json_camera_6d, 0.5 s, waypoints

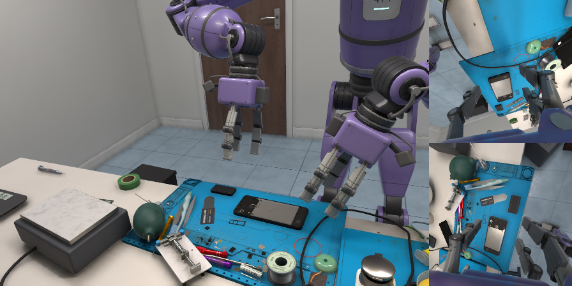R 53 15 752, -6 98 20, 48 -15 87, 85. L 225 97 647, -33 81 48, -47 30 -83, 90. Camera 464, -10 -90 -42
{"right": {"position": [0.053, 0.015, 0.752], "rotation": [-0.876, -0.153, 0.458, 0.478, -0.149, 0.865], "gripper": 0.085}, "left": {"position": [0.225, 0.097, 0.647], "rotation": [0.816, 0.504, -0.283, -0.472, 0.299, -0.829], "gripper": 0.090}}

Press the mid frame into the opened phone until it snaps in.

{"done": true}
